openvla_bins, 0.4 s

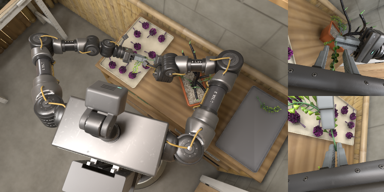R 66 -194 1142, -14 -45 88, 15 -89 -43, 7. L 3 -203 1136, 94 23 25, 12 45 -88, 36. Base. Camera 1983, -4 -28 -96

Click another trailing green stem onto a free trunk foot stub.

128 128 128 128 128 128 0 131 129 129 128 128 128 82 128 128 128
